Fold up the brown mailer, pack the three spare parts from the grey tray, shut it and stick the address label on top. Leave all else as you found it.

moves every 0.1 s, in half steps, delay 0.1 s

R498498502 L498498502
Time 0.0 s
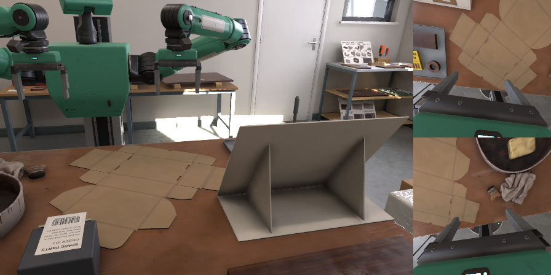C522 R380561456501600500402501481110e287517462 L476559473500600501402500482110e524516551

B499502499
B495509496
B490518491
B485528486
B481536483
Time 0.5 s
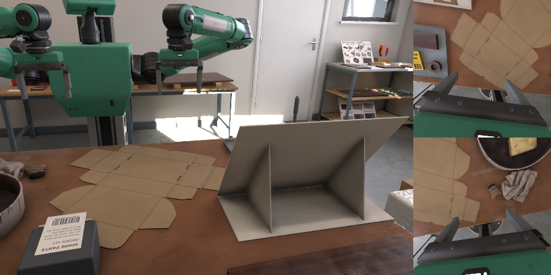C522 R382561460501600501401501483110e289516466 L478559475500600501401501484110e526516552

B478543480
B475549476
B472555473
B470558472
B469561471
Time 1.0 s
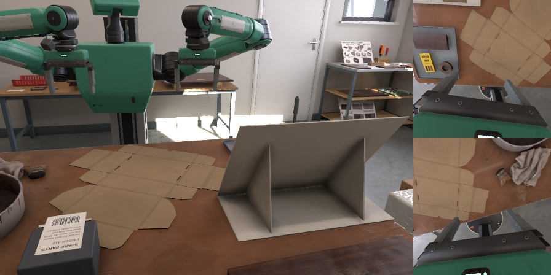C522 R397560479501600500400501493110e305516495 L493559484500600501400500493110e550516556

B468561471
B468561471
B470558472
B472555473
B474550476
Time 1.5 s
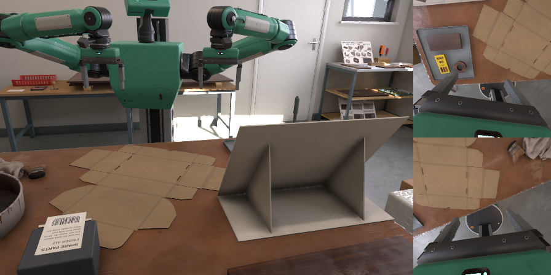C522 R413560496501600500400501502110e322516518 L510559493500600501400500503110e571516558

B477544479
B481536483
B485528487
B490519491
B495509495
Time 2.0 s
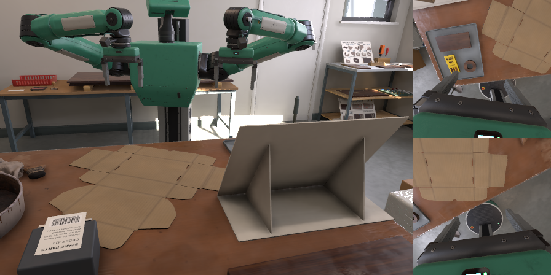C522 R425560507501600500400501509110e337517537 L522559497500600501400500509110e588516559

hold
hold
hold
hold
hold
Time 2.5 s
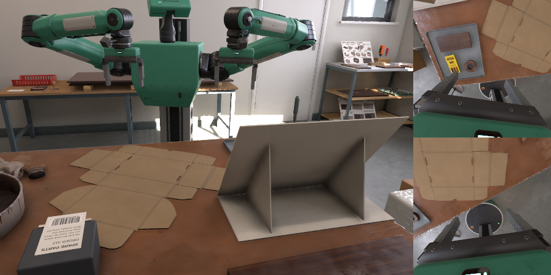C522 R425561508501600500400501510110e338517539 L522559497500600501401500510110e590516559

hold
hold
R490508488500502500492 L486504490500502500494
R482520472500504500470 L474514478500502500479
R468538448500506500500 L454528458500504500500
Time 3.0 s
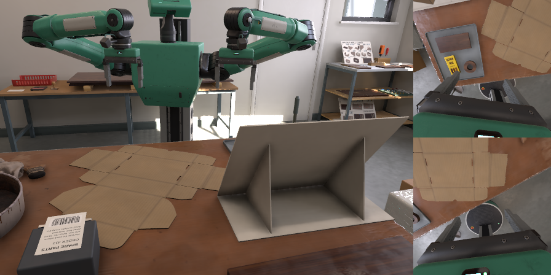C522 R425562506501600500401501511094e338517539 L521560496500600501401500511094e589516558

R455552430500508500473 L437536441500506500483
R447560418500510500500 L427542431500506500500e433488427
R445562414498510500472 L425546429498506500483e427492427
R447562414498510500500 L425546429498508500500e423500427
R449562414498510500475 L425546429498508500484e421510427
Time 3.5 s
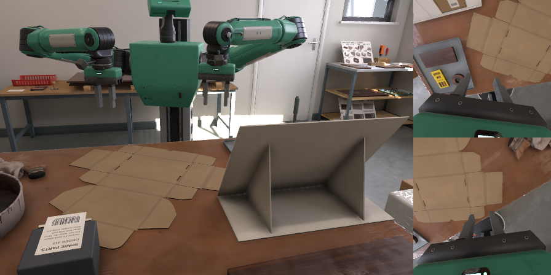C522 R413577485501600500402501518031e335527537 L504571478501600501401500516055e575513542

R449564412498510502500 L423546427498506502500e415516427
R451566414498510502489 L423546425498506502483e413522431
R457568422498508500500 L423546427498508500500e409528435
R465568430498504500500 L425546427498508500487e405534439
R480556450 L427548429498506502500e406540445
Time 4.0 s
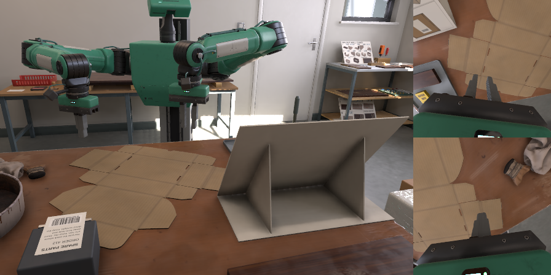C522 R400595462501600500404500527000e337537533 L484584458501600501403500523011e553517523

R490538470 L431550429498506502494e404544451
R498516488 L445556432498506500500
L459558440
L476550456
L490536472
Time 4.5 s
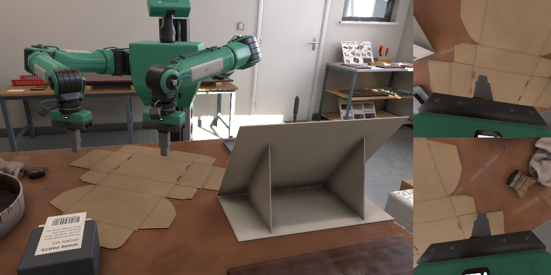C522 R398602456500600500404500527000e341542530 L469599440501600501404500527000e529529511

L498518486
hold
hold
hold
hold
hold
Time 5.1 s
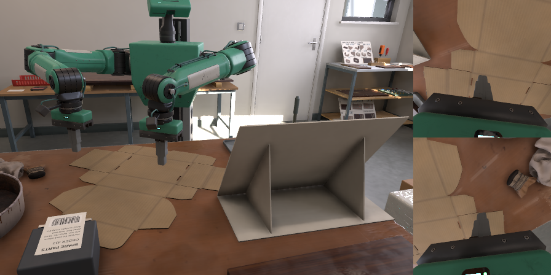C522 R398602456500600500404500527000e340542530 L468602437500600500404500527000e525533510

L502496504
R502496502 L502494504
hold
hold
hold
R500512500 L500512500
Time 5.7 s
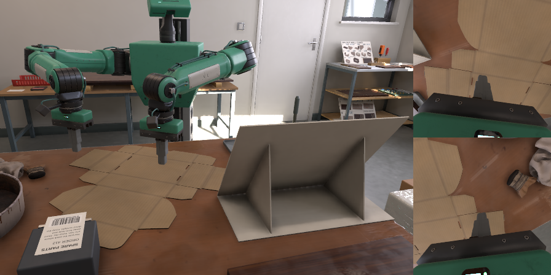C522 R398602456500600500404500527000e341542530 L468602437500600500404500527000e526533510

R498528496 L498526496
R498550492500502500500 L494546490e476530492
R498564488 L492560488e470538490
R500564492 L494562492
R502554496 L498554498
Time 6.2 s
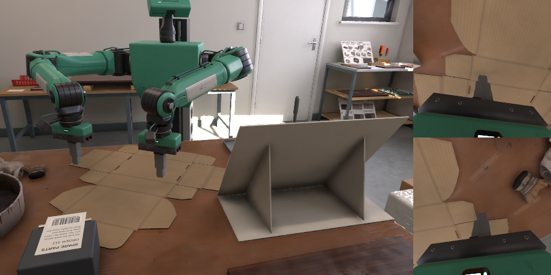C522 R398616454500600500404500528000e342549529 L467615435501600501404500527000e521540508

R502538500 L500540500
R502526502 L502532502
R502516502 L502520502
R502510500 L500514502
hold
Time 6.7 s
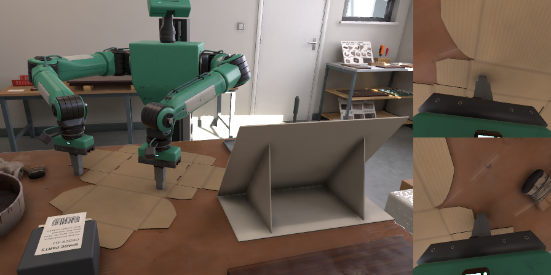C522 R398621454500600499404500528000e343552528 L467621434500600500404500527000e521544507

hold
R508506500
R514502498
R520500498
R518498498
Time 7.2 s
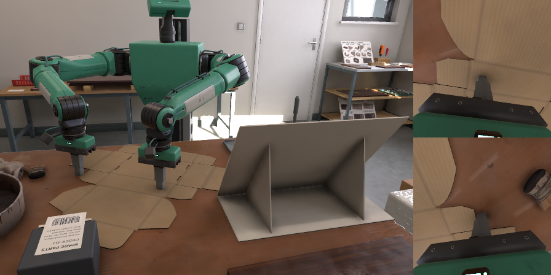C522 R400621453500600500404500527000e345552527 L467621434501600500404501527000e520544507

R512492498
R510484498500500496500
R514470498496500484500
R520458496492498470500e468496514 L500514502500502502500
R530452494488498458500
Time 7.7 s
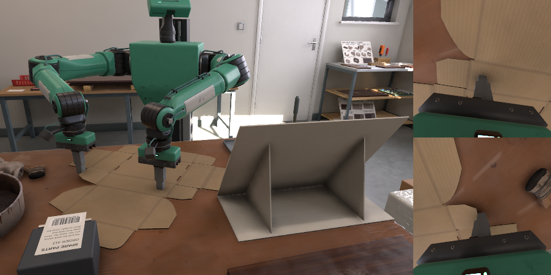C522 R401617453506600498404507528000e344552528 L467621434501600500404501527000e520544507

R542452492486500450500
R552468488488500456500
R560484485492500468500
R562504483
R556510486500500502500
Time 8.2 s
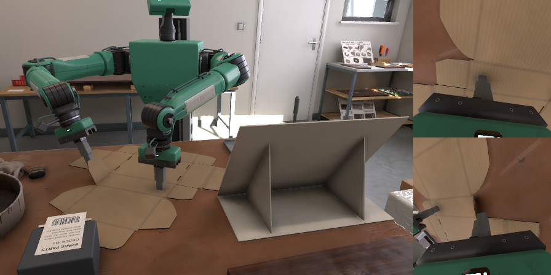C522 R413609450539591489412541525000e336555532 L467621434500600500404500528000e520544507

R552512488504500520500
R550512488508500532500
R544520488508500534500
R538528490508500530500
R528534494504500518500
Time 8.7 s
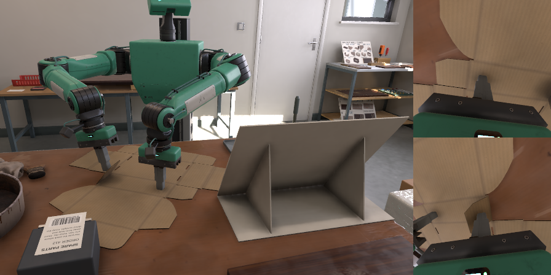C522 R425614446519598495406520527000e355553523 L467621434500600500404500528000e521544507

R518536496 L502512502
R506530498500500502500 L506502502
R502520500 L514488500
L532472494
L548458488
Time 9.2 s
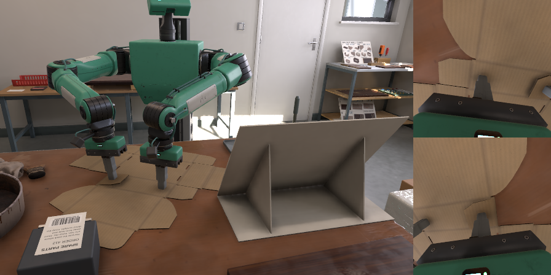C522 R429619445513599496405514527000e364554521 L470618434500600500404500528000e523542508

L566464481
L582474477e530496508
Re508506498 L584488479e526500506
L576498483
L560516491
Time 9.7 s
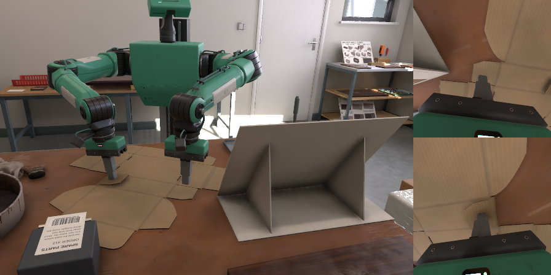C522 R429620445513599496405514527000e364555521 L488613429500600500404500528000e531540509

L542534500
L526538504
L514532502
L506522502
L502516502
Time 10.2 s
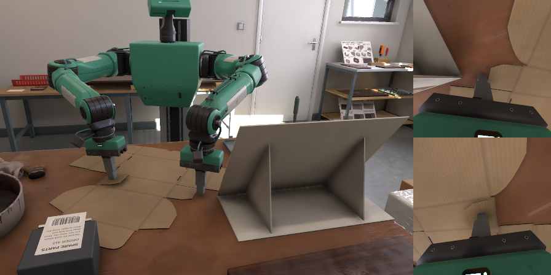C522 R429620445513599496405514527000e364554521 L496621428500600500404500528000e536545510

hold
hold
L494502504
L490500508500498500500
L484498508
L484496506
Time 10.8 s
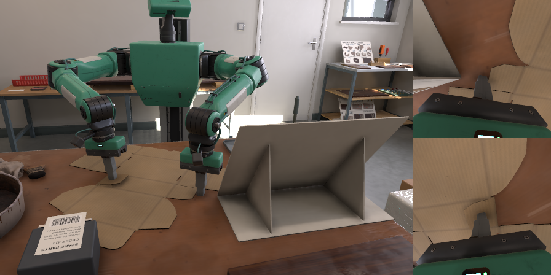C522 R429620445513599496405514527000e364554521 L496622429500600500404500527000e537545510

L488490504
L488482504500500504500
L484466506504502520500e508496502
L476452508510502536500e516502506
L464448510514500548500e516516504
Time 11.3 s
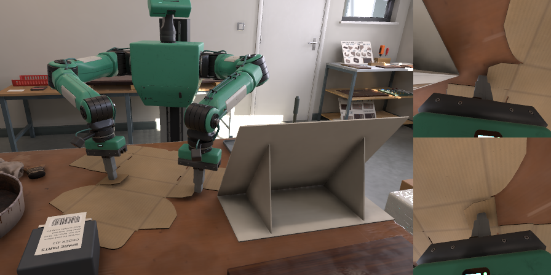C522 R429620445513599496405513527000e364554521 L494617430492600502404492527000e539544511

L452454514514500552500
L442474516510502540500
L434496519506502524500
L430514521502500502500
L438512519496500484500
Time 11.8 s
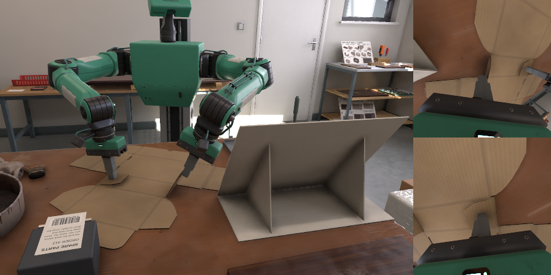C522 R429620445513599496405514527000e364554521 L483609433462592511412460525000e541548511

L444516516492500470500e450472490
L452524514490500464500e440470489
L460534512492500472500e446490488
L470542510496500484500e458508490
L484538506498500492500e474516494
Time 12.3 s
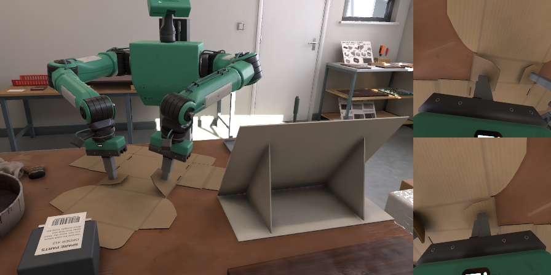C522 R429620445513599496405514527000e364554521 L469615437484599504405483527000e531543509

L492526502
L498514502
R502508500
R498494502
R490474506 L500506502
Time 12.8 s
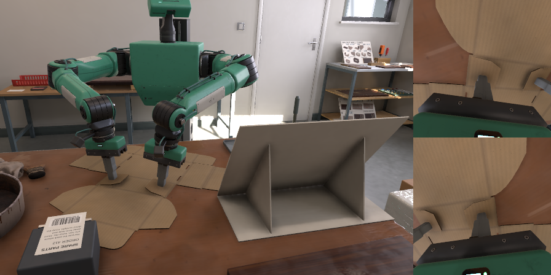C522 R429620445513599496405514527000e365554521 L467620437487599503405487527000e528544508

R476452518500500502500 L506492500
R470444534502500504500 L516474498
R487454564504500512500 L536452492
R513468590504500518500 L554446492
R533486602504500518500 L572460499498500498500e536478510
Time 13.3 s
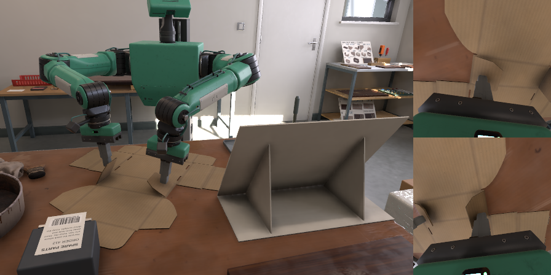C522 R424610452509600498404510527000e356547523 L470615436487599504405487527000e530542509

R539496604504500512500 L578478515498500492500
R543504604 L578484545496500484500
R545508604e498488502 L575486571496500480500
R545512602e502492500 L569488587496500486500
R543514594500500500500 L565496591498500492500
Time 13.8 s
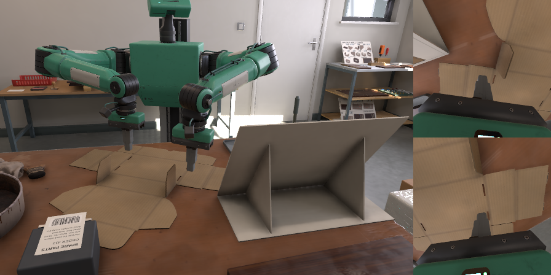C522 R434609480500600500404500527000e353541525 L490609444497600501404496527000e548533516

R535528576 L563504593e582482551
R526540556 L559508592
R516544538 L555512588
R510540526 L547518582
R504532514 L533530566
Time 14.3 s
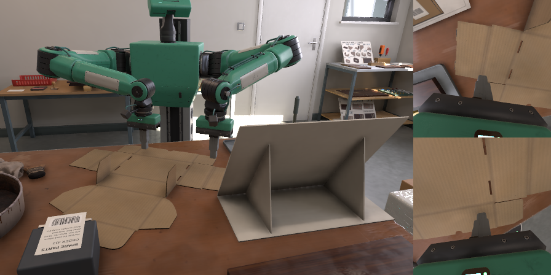C522 R443617498500600500404500527000e355543524 L507610468500600499404500527000e571529530

R500522506 L518540548500500498500e522512516
L508542534
L504538524
R498512502 L502528512
L500518504
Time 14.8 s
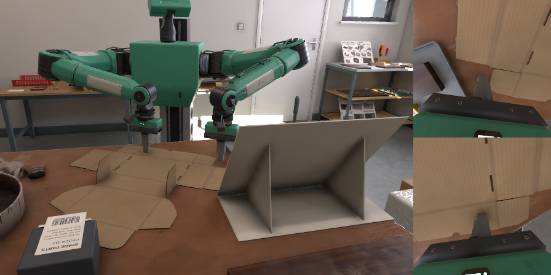C522 R444620499500600500404500527000e356545523 L512620480500600499404500527000e579532536

hold
hold
L488500506
L478500512
L474498512
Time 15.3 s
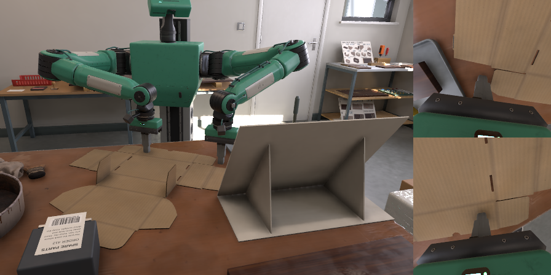C522 R444620499500600500404500527000e356546523 L512622481500600500404500527000e578533536

L480496508
L488492504
L488482504502500504500
L486468504504500516500
L480456506508502530500e526506524
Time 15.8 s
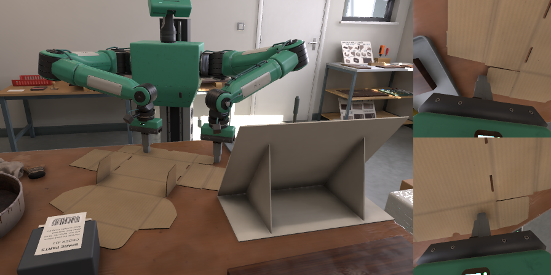C522 R444620499500600500404500527000e356545523 L509620482500600500404500527000e577533535

L468450510512502544500e530512528
L458450512514500550500e532528526
L448464516512500544500e520530514
L442484516508500532500e506524500
L438506519e486510482
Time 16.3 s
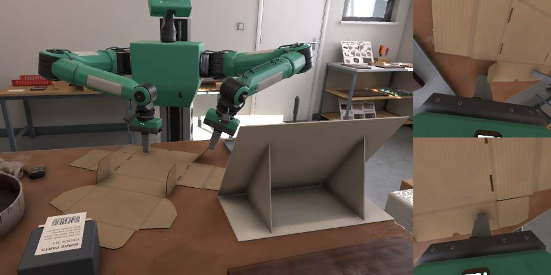C522 R444620499500600500404500527000e356546523 L502609484467594509409466525000e585536541

L442510516500500498500
L448512516494500480500
L450512514490500470500
L456520512490500468500
L462528512492500472500
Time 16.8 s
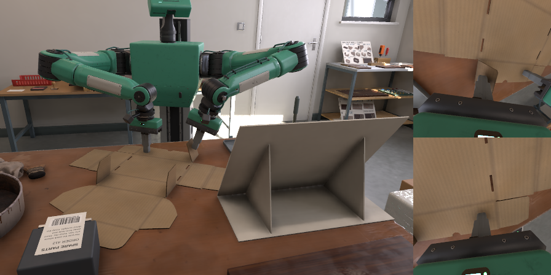C522 R444620499500600500404500527000e356546523 L487612488473596507408472526000e576533533

L470536510496500482500
R498510502 L480538506e466504474
R492500502 L490530504
R484488506 L496518502
R468470510 L498512502
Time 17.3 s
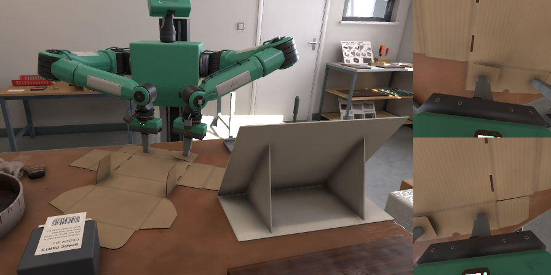C522 R443620499500600500404500527000e355545523 L481620490487599504405486527000e565530526

R452458514
R430464521
R416478527
R414488527
R422498523e432494541
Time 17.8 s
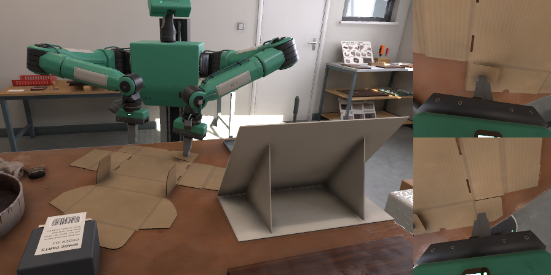C522 R429613504500600499404501527000e341541530 L481620490487599504405486527000e565530526

R440518519
R458534512
R474538508
R484532504
R494524502
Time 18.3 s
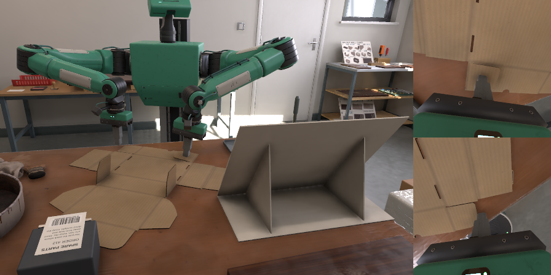C522 R414618508500600500404501527000e328543538 L481620490487599504405486527000e565530526

R498516500
hold
hold
R504504498
R510502496
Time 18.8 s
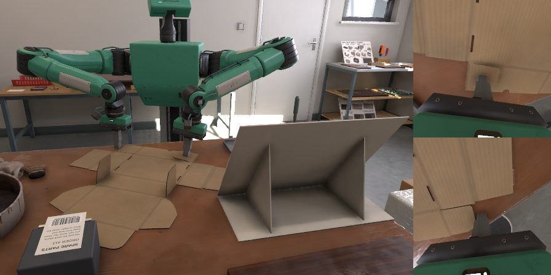C522 R414621508500600500404500527000e328545538 L481620490487599504405486527000e565530526

R516500494
R516498496
R510492498
R508484498498500494500
R514468496494500482500
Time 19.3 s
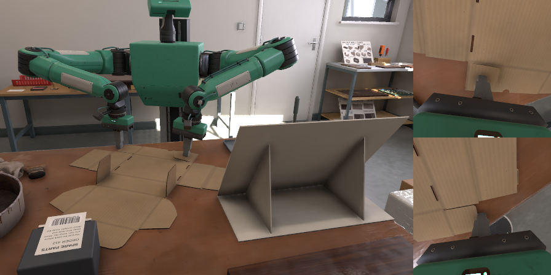C522 R416621507500600500404499527000e330545536 L481620490487599504405486527000e565530526

R520454496490500466500
R534448492488500452500
R546452488486498448500
R558472486488498458500e478524516
R564496483492500474500
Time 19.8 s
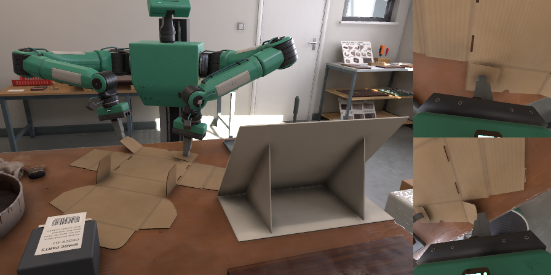C522 R421609506529595492408530526000e319548545 L481620490487599503405487527000e565530526

R564510481498500494500
R558510484504500512500
R552514486508500528500
R548520488508500536500
R540530492506500530500
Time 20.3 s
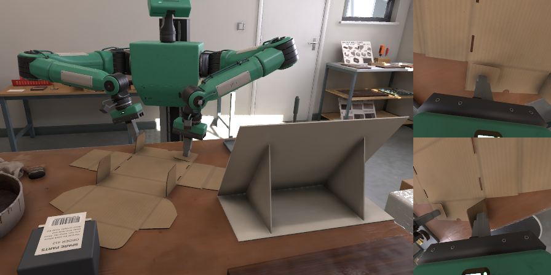C522 R437612501526596493407527526000e338546531 L481620490487599504405486527000e565530526

R532538494504502518500
R518538496502500508500
R508528498e518506492
R502516500500500500500e510504496
L498508502
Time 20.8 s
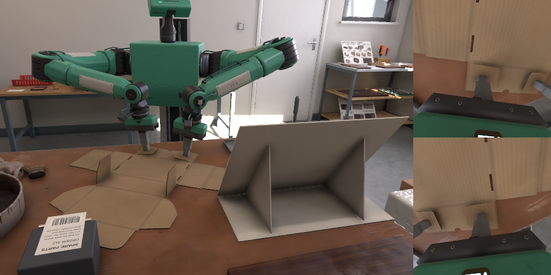C522 R443619500514599496405514526000e348547526 L481620490487599504405486527000e565530526

L504494500
R500508500 L512474496500500500500
R496500500 L524452484500500498500
R488486502 L528444470498500494500e502474510
R472462508 L508454446496502486500e466470486
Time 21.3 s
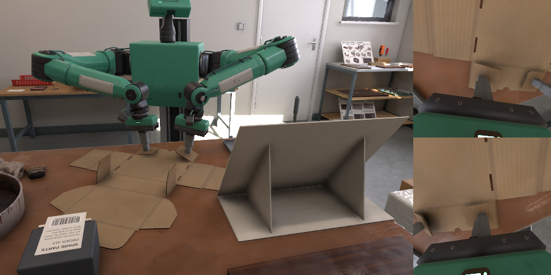C522 R443619500514599497405514526000e348547526 L483615488487599504405487527000e567529528

R454446516 L479468430494506482510e430476463
R440458527500500502500 L463484438494522484508
R442480540502500506500 L462494458496540490506
R473494562504500514500 L466498476498554496500
R505502578506500520500 L468500484498562498507e464514478
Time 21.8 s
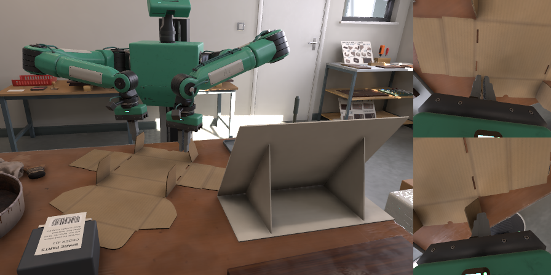C522 R432610505512599497404512527000e337541532 L480608473499600501409499542014e554525521

R531510566504500518500 L468502488498566500500e466512480
R538514540502500510500 L466502490498566500510e468516480
R532514514 L464504490498564500500e470518482
R520510496 L466504490498564500523e470520482
R510504494500500500500 L468508492500564500500e472520484
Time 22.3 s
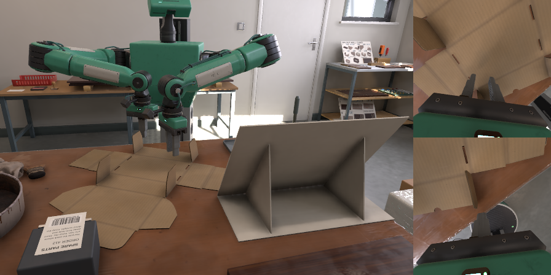C522 R438613518500600500404500527000e347539528 L471609469500600500449500586031e546528517

L472512496500564500530e474524484
L474514498498564500500e476522486
L476518500498564500525e480522488
L478524500500556500500e480524488
L482532500500542500500e484526490
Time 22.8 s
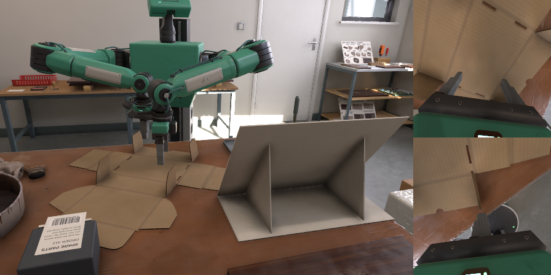C522 R439614517500600500404500527000e348539527 L463612468500600500506500600100e540533513

L490538500498524500500e486528490
L496542502e490528492
L500534502500502500500e492522494
L500524502e494516496
L500522502
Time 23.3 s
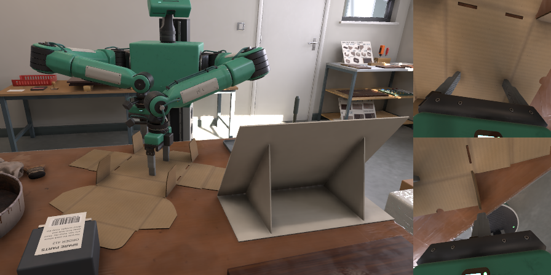C522 R439613517500600500404500527000e348539527 L461621467500600500527500596100e537538511

hold
hold
hold
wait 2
R498498498
hold
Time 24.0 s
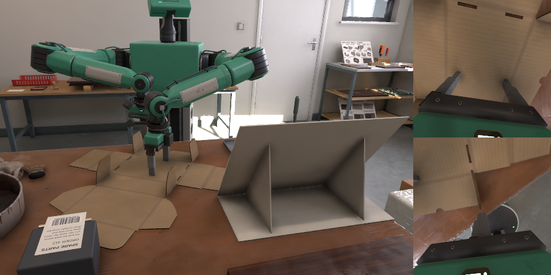C522 R439614517500600500404500527000e348540527 L461621467501600500527500596100e537538511

R498500498
hold
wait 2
R498500508 L500522510
R496500518 L496522520
R494498532 L494522536
